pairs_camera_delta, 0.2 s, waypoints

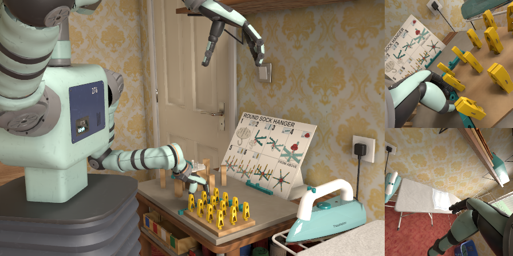R 74 -127 748, 3 98 20, 98 1 -20, 81, tips 13 -10 103, 18 89 104, 3 90 105. L 22 253 1352, 3 98 20, -84 13 -52, 22, tips 13 -22 105, 17 -57 105, 4 -57 105. Base. Camera 567, -3 -98 -20

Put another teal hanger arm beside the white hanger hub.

R: position x=+0 y=+0 z=+0 rotation rx=+0.0 ry=+0.0 rz=+0.1 | L: position x=+0 y=+2 z=+0 grip=-11 thumb thumb_x=+0 thumb_y=-6 thumb_z=+0 index index_x=+0 index_y=+5 index_z=+0 middle middle_x=+0 middle_y=+4 middle_z=+0
